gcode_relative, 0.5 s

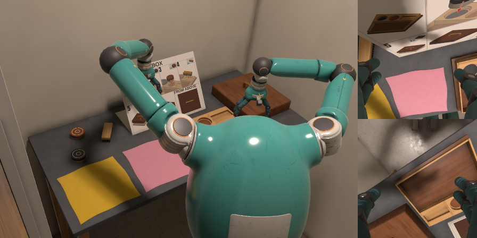R 365 -98 212, 0 0 -100, 0 100 0, 113, tips 0 -66 146, 12 64 147, -12 64 147. L 519 349 198, 1 0 -100, 21 -98 0, 114, tips 0 66 146, 12 -65 147, -12 -65 147. Base. Camera -805 304 1145, 77 -7 -63, -5 -100 5

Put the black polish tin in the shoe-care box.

T1 G91 G1 X0.1 Y-5.7 Z0.1 A0.0 B0.0 C0.0 S81.1
T1 M100 (thumb) 0.0 9.7 -0.2
T1 M100 (index) 0.0 -18.8 -0.4
T1 M100 (middle) 0.0 -18.8 -0.4
T2 G91 G1 X-68.5 Y89.1 Z-28.0 A-0.3 B-0.1 C37.1 S87.1
T2 M100 (thumb) 0.0 -9.7 0.5
T2 M100 (index) 0.0 10.1 0.3
T2 M100 (middle) 0.0 10.1 0.3
